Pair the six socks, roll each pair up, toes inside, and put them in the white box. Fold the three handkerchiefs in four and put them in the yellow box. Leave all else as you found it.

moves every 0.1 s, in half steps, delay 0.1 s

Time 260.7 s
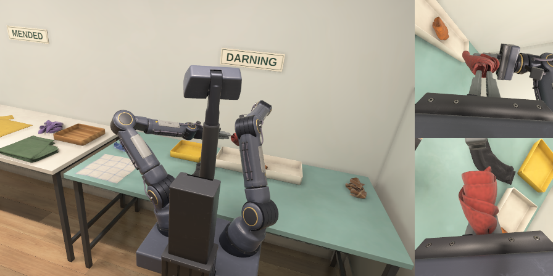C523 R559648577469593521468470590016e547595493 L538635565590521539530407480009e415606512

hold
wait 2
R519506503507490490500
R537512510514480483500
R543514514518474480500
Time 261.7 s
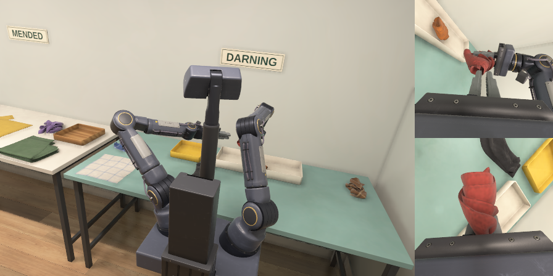C523 R569652581480594528445466576016e548595493 L538635565590521539530407480009e415606512

R546514518518474480500
R541514517518474480500
R542514520519474479500
R543516521519474479500
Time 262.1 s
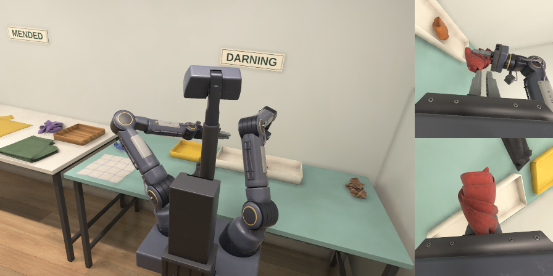C523 R578656586487592536427467560016e550595494 L538635565590521539530407480009e415606512

R542516520517474478500
R542518520514472478500
R541516522510472478500
R544518524508470477500
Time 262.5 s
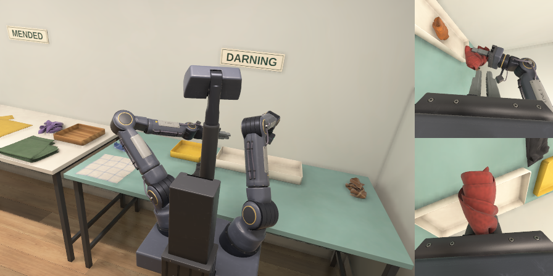C523 R586659590494589545413473541016e554595495 L538635565590521539530407480009e415606512

R544520524506470476500
R547522523506470476500
R546520525506472476500
R546520528506472476500
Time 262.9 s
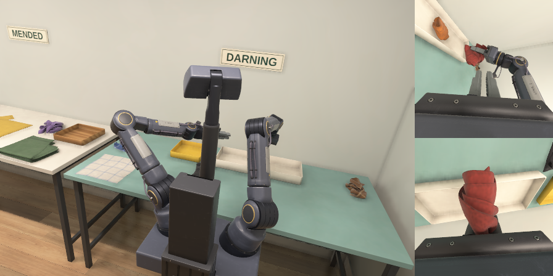C523 R596664596499587548403487520015e559598500 L538635565590521539530407480009e415606512

R545522527506472476500
R545522527505470477500
R545522527505470477500
R544522528506472476500
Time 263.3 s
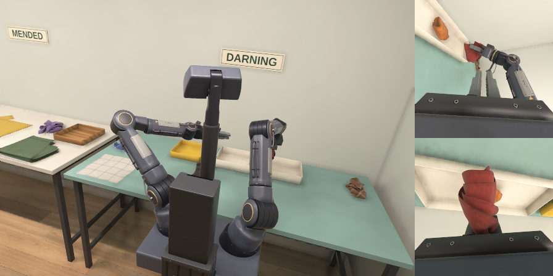C523 R605669602503585552400504500015e565602505 L538635565590521539530407480009e415606512

R541522529506472476500
R542522527505470474500
R542524527505470474500
R538522525504472476500
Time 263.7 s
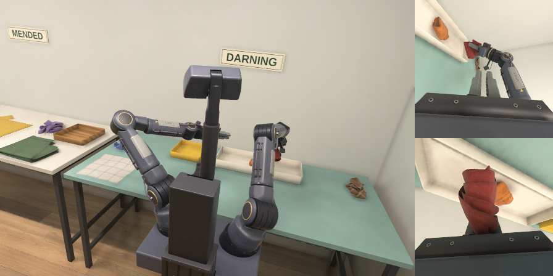C523 R614674608506583556404521480015e571608510 L538635565590521539530407480009e415606512

R535522523502472475500e516536527
R535522523499472473500e512538529
R533522522498472475500e517538525
R533520522498474475500e523536523
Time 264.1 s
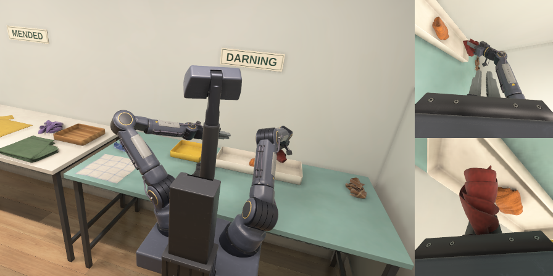C523 R622679614510581558416538461015e575614515 L538635565590521539530407480009e415606512

R533522522498474475500e523540520
R533522522497472472500e519544522
R532524521499472473500e516546523
R532522521498474475504
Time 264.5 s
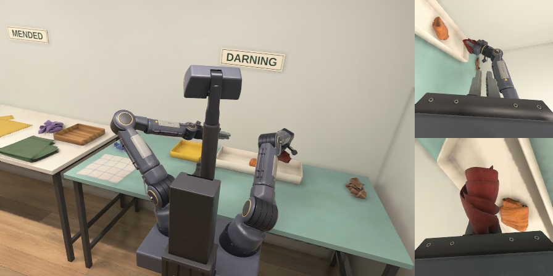C523 R629684619513580559433551446015e580622519 L538635565590521539530407480009e415606512

R532522521498474475500
R532522521498474475500
R529524521499472473500
R529524521499472473500
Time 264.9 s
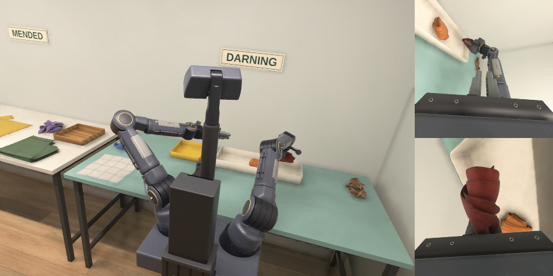C523 R635689624516578560455560434015e584632523 L538635565590521539530407480009e415606512

R527522520498474475500
R518512512498484484500
hold
R499498497
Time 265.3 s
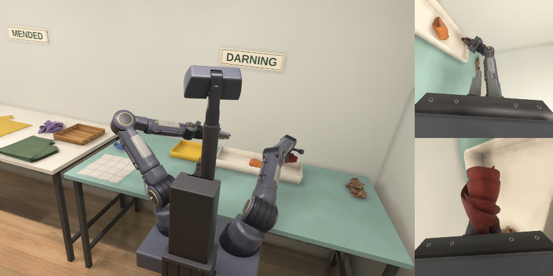C523 R641694629519577561477564427015e590642525 L538635565590521539530407480009e415606512

hold
hold
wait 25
R500506500
R499516502
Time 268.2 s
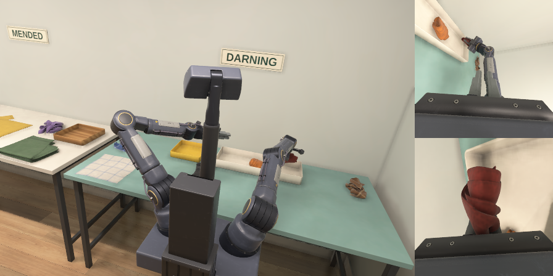C523 R641694629519576562477564427015e590642525 L538635565590521539530407480009e415606512

R499524504
R498522503
R499522502
R500522500499498497500
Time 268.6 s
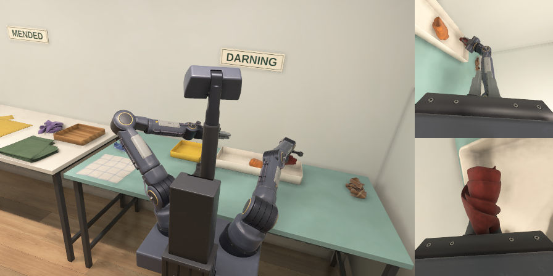C523 R641699630519577561477564427015e590645526 L538635565590521539530407480009e415606512

R501522498
R499522497
R497522493
R496520488
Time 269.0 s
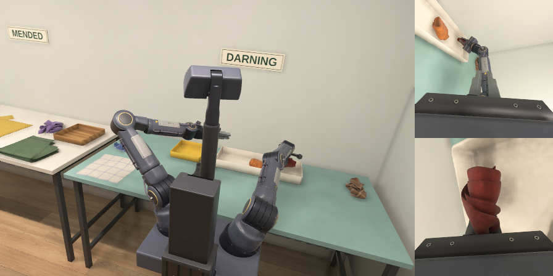C523 R641704630519577561478564427015e590648526 L538635565590521539530407480009e415606512

R495516485
R495516482
R494518484
R497518486
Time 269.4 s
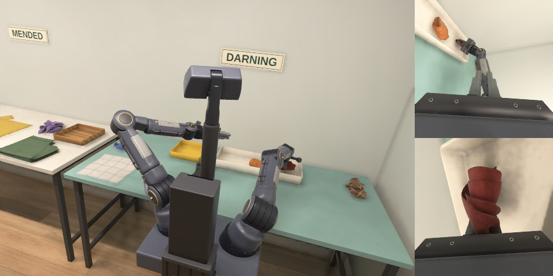C523 R640708627519577561478564427015e588645526 L538635565590521539530407480009e415606512

R498512492
hold
hold
hold
hold
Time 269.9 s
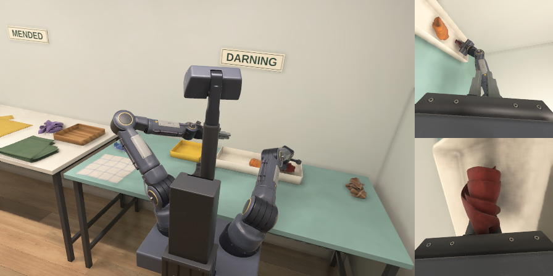C523 R640711626519577561478564427015e588644526 L538635565590521539530407480009e415606512

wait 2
R500494500500500500540
R501492503
R502492504
R501494503
R499494502
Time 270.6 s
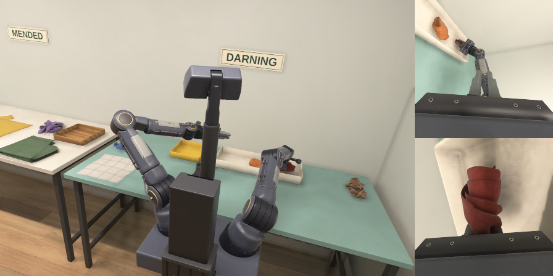C523 R640710627519577561478564427025e588645526 L538635565590521539530407480009e415606512

R493498500
R484498502
R477496502
R473494504 L499500497
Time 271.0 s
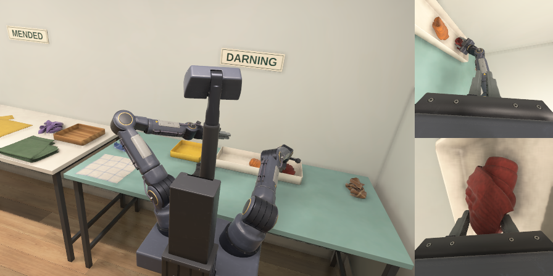C523 R638709628519577561478564426055e587645527 L538635565590521539530407480009e415606512

R469494504
R465492503
R466484501
R468474494
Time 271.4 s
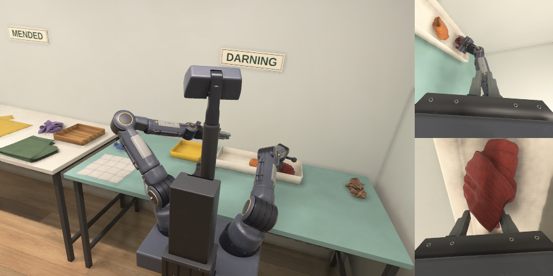C523 R632709629519577561478564426055e583642527 L538635565590521539530407480009e415606512

R470464488
R473448482
R481436478
R489430476
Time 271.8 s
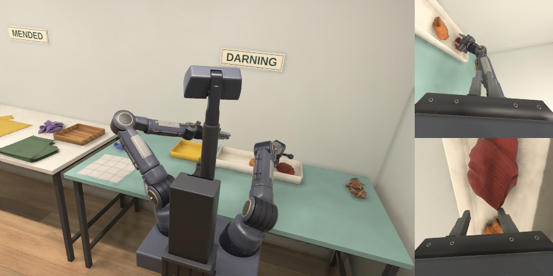C523 R626702627519577561478564427055e577634526 L538635565590521538530407480009e415606512

R493434478
R497458486
hold
R499500497
